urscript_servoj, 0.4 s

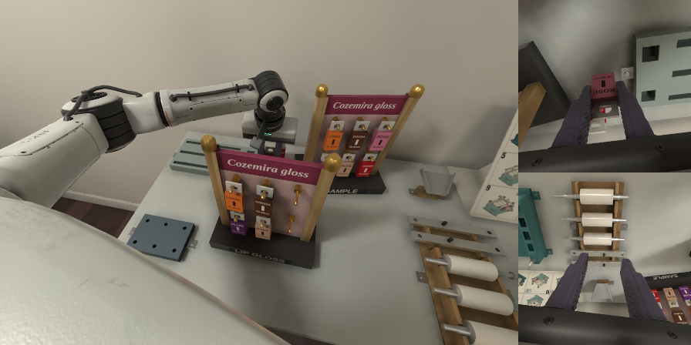R joints 104 69 -75 122 99 -101 46, 405 -289 315, 26 4 -97, -14 99 0, 46. L joints 68 37 -74 85 59 -83 63, 582 234 71, 25 8 -97, -29 96 0, 33. Torso joints 392. Base. Head 28 49. Camera 139 36 558, 58 31 -75, 47 -88 0
servoj([1.8142, 1.2035, -1.3061, 2.1314, 1.7237, -1.7548, 0.8069]) # right
rq_move(163) # right
servoj([1.1918, 0.6484, -1.2992, 1.4761, 1.0371, -1.4568, 1.0952]) # left
rq_move(189) # left
set_torso([0.392])
set_base([0.000, 0.000, 0.0000])
set_head([0.4879, 0.8543])

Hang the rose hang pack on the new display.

servoj([1.8125, 1.2045, -1.3070, 2.1321, 1.7218, -1.7529, 0.8061]) # right
servoj([1.3076, 0.8210, -1.2195, 1.7709, 1.1803, -1.6607, 1.1684]) # left
rq_move(192) # left
set_base([0.000, 0.000, 0.0001])
